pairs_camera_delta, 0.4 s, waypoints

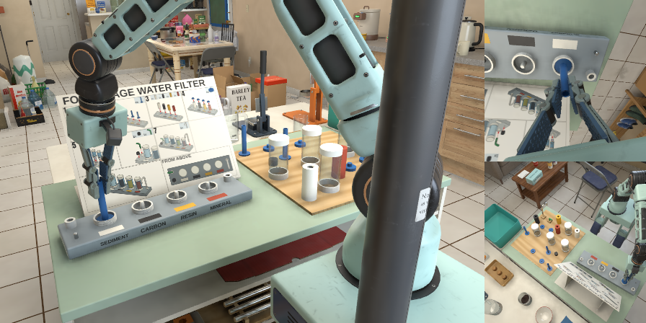R -302 52 828, -18 83 53, -61 34 -72, 14. Base. Camera 483, -2 -92 -39

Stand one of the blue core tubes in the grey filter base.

position x=+0 y=+2 z=+1 grip=+20 | base forward=+0 left=+0 turn_left=+0.0
